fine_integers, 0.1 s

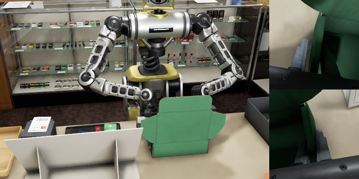R 515 -119 31, 55 -1 -83, -3 -100 0, 9. L 522 107 31, 54 -1 -84, -7 -100 -3, 23. Base. Camera 1477 -343 818, -87 14 -47, 15 99 0
51543,-11924,3119,30024,-466,9035,904,52174,10677,3100,-29985,1235,-8879,2283,0,0,0

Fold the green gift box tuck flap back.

51545,-11986,2820,30025,-444,8989,0,52224,10686,3061,-29987,1236,-8883,2283,-7,-2,-2
